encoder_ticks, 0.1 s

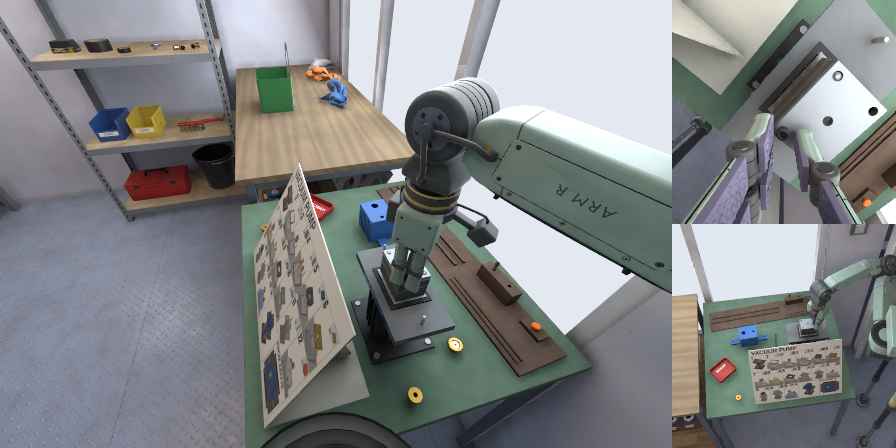R joints 95 112 -62 129 -56 97 165, 517 -116 231, 0 0 -100, 84 -55 0, 16. Torso joints 609. Base. Head 0 42. Camera 240 0 586, 74 0 -67, 0 -100 0
3123,3320,1345,3511,1415,3146,3921,16,609,0,0,2048,2048,2526

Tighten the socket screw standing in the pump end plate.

3093,3278,1355,3504,1395,3190,3736,16,609,0,0,2048,2048,2526
